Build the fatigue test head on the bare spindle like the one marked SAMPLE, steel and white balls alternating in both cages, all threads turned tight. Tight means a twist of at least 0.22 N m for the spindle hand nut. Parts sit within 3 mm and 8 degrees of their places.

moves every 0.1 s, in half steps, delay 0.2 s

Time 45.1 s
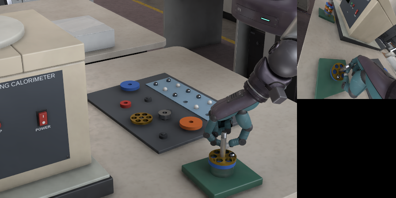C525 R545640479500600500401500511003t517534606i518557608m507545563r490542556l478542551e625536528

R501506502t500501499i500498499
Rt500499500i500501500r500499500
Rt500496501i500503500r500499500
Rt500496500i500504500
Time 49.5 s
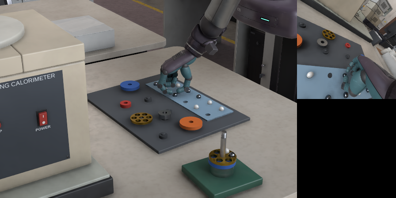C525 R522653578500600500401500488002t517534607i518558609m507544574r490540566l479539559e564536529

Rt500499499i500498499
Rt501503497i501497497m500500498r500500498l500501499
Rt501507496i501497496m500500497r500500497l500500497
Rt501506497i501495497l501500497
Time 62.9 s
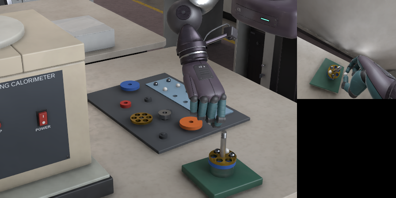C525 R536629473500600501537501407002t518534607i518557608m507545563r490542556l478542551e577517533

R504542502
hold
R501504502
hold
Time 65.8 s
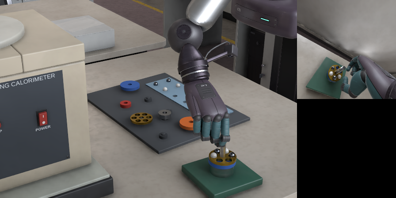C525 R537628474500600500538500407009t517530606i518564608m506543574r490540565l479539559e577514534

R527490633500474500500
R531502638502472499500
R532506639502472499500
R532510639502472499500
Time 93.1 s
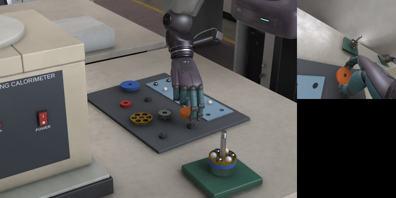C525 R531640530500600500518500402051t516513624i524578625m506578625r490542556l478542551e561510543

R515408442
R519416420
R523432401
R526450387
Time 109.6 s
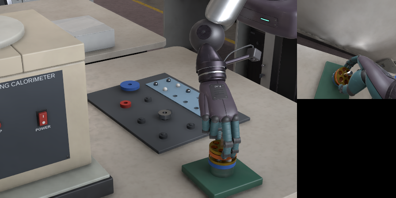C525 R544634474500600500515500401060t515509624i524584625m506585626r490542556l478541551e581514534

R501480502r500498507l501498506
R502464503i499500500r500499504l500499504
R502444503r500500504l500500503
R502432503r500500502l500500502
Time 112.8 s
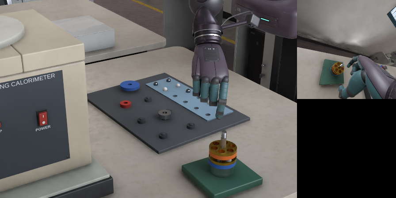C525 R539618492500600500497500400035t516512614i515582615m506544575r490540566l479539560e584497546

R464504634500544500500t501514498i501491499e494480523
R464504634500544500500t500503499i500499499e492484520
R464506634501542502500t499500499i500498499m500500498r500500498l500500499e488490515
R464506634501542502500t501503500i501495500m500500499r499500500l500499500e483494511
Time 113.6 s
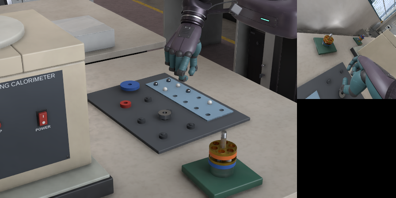C525 R526620535500600499450499414012t517528606i518566607m506544573r490540566l478539560e579493552

R464508634500542500500t500502500i500498500m500500501r500501500l500501500e448516501
R464510634500542500500t500501499i501497499m500500499r500500499l500500499e438522500
R464516634500542500500i500500501m500500501r500500501l500500501e428532500
R464520631500542500500t500503499i500498499m500500499r500500499l501500500
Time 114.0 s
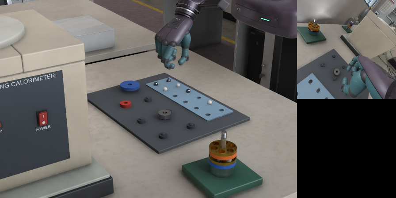C525 R520621557500600500430500429010t518529606i518564607m506544574r490541566l479539559e571495553

R464530631501544502500t500499500i499500500m500500501r500500501
R466540627501544502500t500500501
R469556621500544500500i500501501e390584500
R472572610500542500500
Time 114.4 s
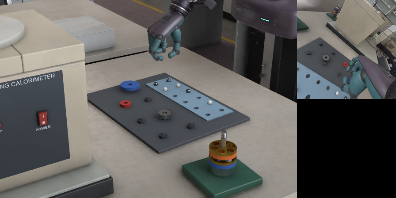C525 R514625579500600499415500448008t518530606i518563607m506543574r490540566l479539559e556502553

R478588586500540500500
R485596560500538500500
R494592535500530500500
R499578517500520500500e465588483
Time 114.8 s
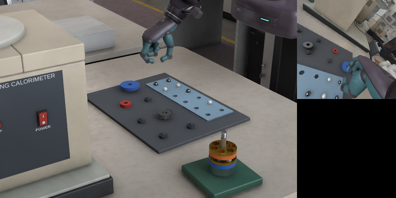C525 R509637596500600500405500470009t517530607i518564608m506544574r490540566l479539559e539520553

R500554507e482562483
R501528502e494536487
Re498512497
hold
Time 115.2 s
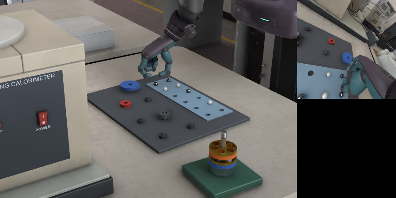C525 R508649599500600499402500481009t517530607i518564608m506544574r490540566l479539559e534532551

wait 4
R500500500
hold
hold
hold
R501508502
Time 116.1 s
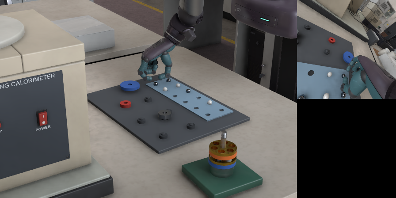C525 R508650598500600500402500481009t517530607i518564608m506544574r490540566l479539559e534532551

R502516503t500505500i500495500
R502522503
R501520502i501495500
R501514502i501495500
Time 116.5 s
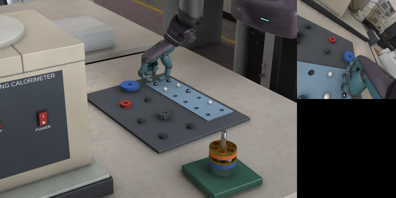C525 R508652598500600500402500481004t518533607i518561608m506544574r490540566l479539559e533534551

Ri501495500
R501504502t500498499i500499499
Rt500501498i500498498m500500499r500500499
Rt501504497i501496497m500500497r500500497l500500497
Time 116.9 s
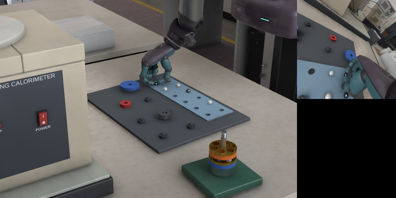C525 R508654598500600499402500481002t517533607i519557609m506544574r490540566l479539559e532536551

Rt501506497i501495497
R501498502t501505498m500500497r500500497
R501494502t500505498i501493497m500500497r500500497l501500498
R501490502m500500497r500500497l501501498
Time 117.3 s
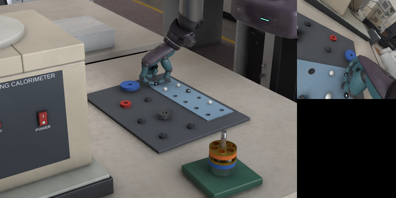C525 R508654598500600500402500481002t518534606i519558608m506544571r490540563l479539557e532536551

R501484502m500500497r500500497l501501498
R501480502t500506497m500500497r500500497l500500498
R501476502
R501472502m500500497r500501497l500500498
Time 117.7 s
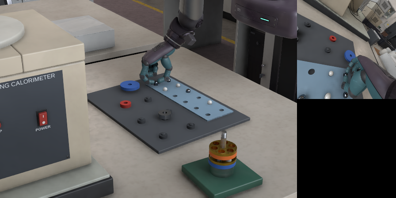C525 R508652598500600500402500481002t518534606i519557608m506544568r490540560l479540554e533534551

R501474502
R501480502m500500497l500501498
hold
Rm500501498r499501499l500501499
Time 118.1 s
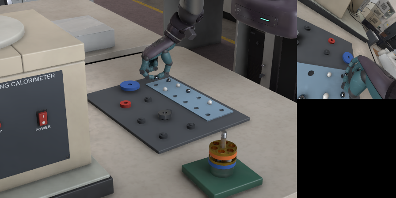C525 R508648598500600500402500481002t518534606i519557608m506544564r490541557l479540552e534529552

hold
hold
R502472496500504500500r500502499e523470492
R506444487501508502500
R511416466501514502500
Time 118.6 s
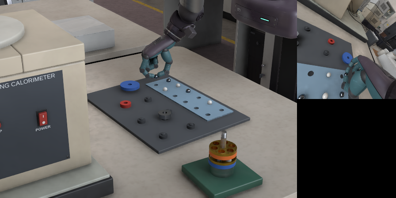C525 R508647598500600500402500482002t518534606i519557608m506545563r490542556l478541551e535528552

R520406444500520500500
R530412418500526500500
R538426398500528500500e677392477
R543444383500528500500e685424469
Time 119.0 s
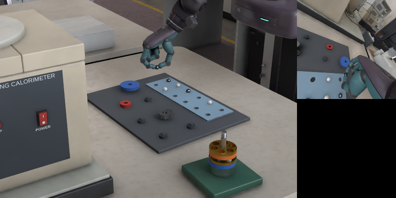C525 R510635592500600500401500489002t518534606i519557608m506545563r490543556l478541551e552509550

R546458377500528500500e685454469
R545470372499528498500e681480470
R547478371499528498500e677504470
R549486370499528498500
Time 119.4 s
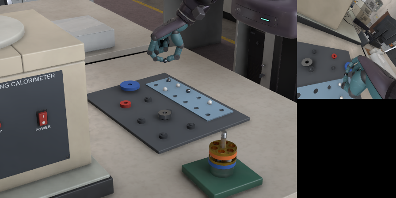C525 R516625573499600500400499506002t518534606i519557608m506545563r490543556l478541551e583499545

R550490369500528500500
R550494369502528499500
R549494367500528500500e627560481
R547494368500528500500
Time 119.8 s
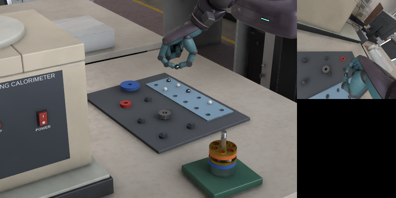C525 R525623548500600500403500524002t518534606i519557608m506545563r490543556l478541551e609503541

R547496368500528500500
R547496368500528500500
R547496371500528500500
R547494371499528498500
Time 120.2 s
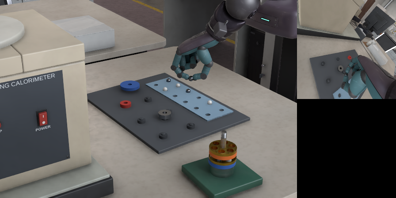C525 R532622529499600500407500538002t518534606i519557608m506545563r490543556l478541551e625514538

R545494372499528498500
R544494370499528498500
R544496370500528500500
R546498369500528500500
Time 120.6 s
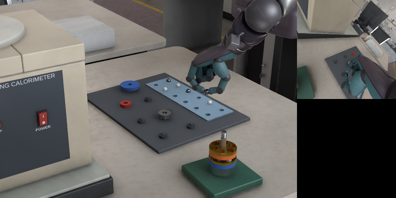C525 R540622507500600500415500552002t518534606i519557608m506545563r490543556l478541551e628524534

R544504373500526500500
R536522390499522498500
R525542414499518498500
R511554447
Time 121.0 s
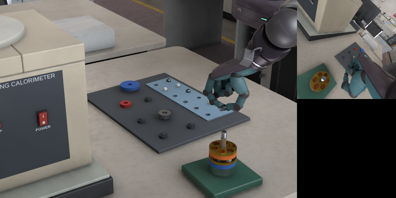C525 R547622485499600500424499565002t518534606i519557608m506545563r490543556l478541551e623534528

R502554474
R498538494
hold
hold
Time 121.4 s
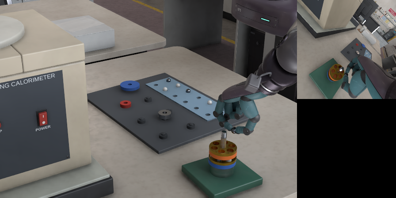C525 R549630476500600500429499570002t518534606i519557608m506545563r490543556l478541551e618543524

hold
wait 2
R499506503
R498516504
R498520504t501505498i501493496
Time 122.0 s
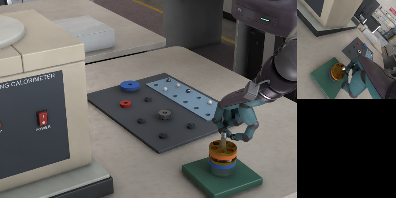C525 R549632476500600500428500570002t518534606i519557608m506545563r490543556l478541551e618544524

R497518502
R498512501
R499510503t501504498i501495497
Rt500502499i500498499
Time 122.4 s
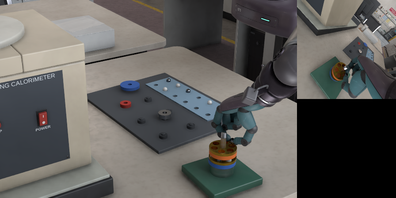C525 R548635476500600500428500570003t518533607i519557608m506545563r490543556l478541551e617546524

R501504502t500499500i500501500
Rt500497500i500504500
R501500502t500496501i500504500
Rt499499500i499505500m500499504r500498504l500500502
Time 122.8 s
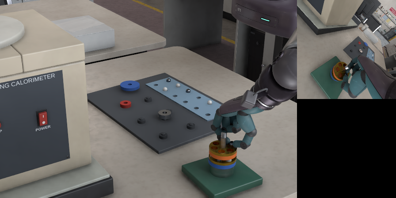C525 R548637476500600500428500570004t518532607i519558608m506545563r490543556l478541551e617546524

Rm500499506r500499503l500499503
Ri499501500m500500506r500498507l501498506
Rm500500506r500500504
Rm500500506r500500504l500500503e503512498
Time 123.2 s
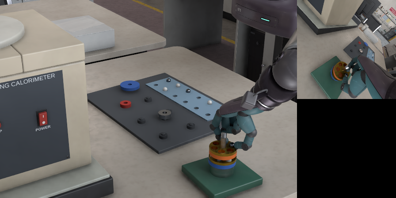C525 R548637476500600500428500570007t518531607i518563608m506544567r490542559l478541553e617546524

Rm500500502r500500502l500500502e512522500
Rm500500502r500500502l500500502e517530501
R502488503500500500500t500499500i500501500m500500502
R505462504m500500502r500499501
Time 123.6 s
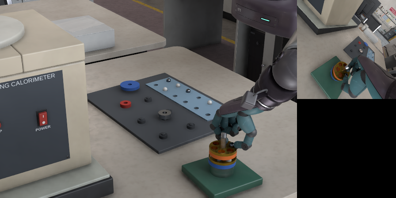C525 R548637476500600500428500570007t517531607i518563608m506544572r490541564l478539558e619549524

R506436513r500499501
R505416533500496500500
R505422562500490500500r500500501
R503446596500484500500r500500501
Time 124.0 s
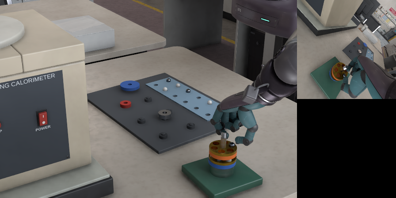C525 R549630477500600500428500570008t517530607i518564608m506544574r490540565l478539559e622544525

R500476624500480500500
R497496638500478500500e569444550
R496504644501478502500
R496506644501478502500
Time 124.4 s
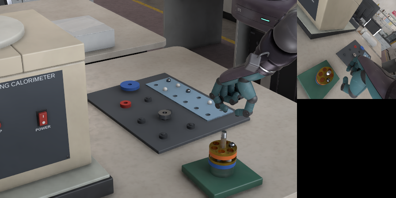C525 R549622495500600499421501562008t517530607i518564608m506544574r490540566l478539559e632532533

R499506644501478502500
R498508643500478500500
R498510643502478499500
R496514644502480499500
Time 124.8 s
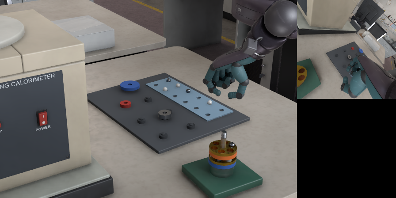C525 R548624518500600499414500551008t517530607i518564608m506544574r490540566l478539559e639523541

R495520642501480502500
R496530639501478502500
R495542635501478502500
R495558628500478500500
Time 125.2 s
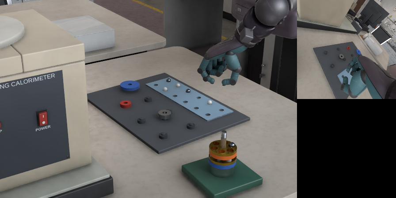C525 R548626538500600500409500542008t517530607i518564608m506544574r490540566l478539559e638515544

R496572610500478500500
R497584586500480500500
R499588560500482500500
R501580535e423572441
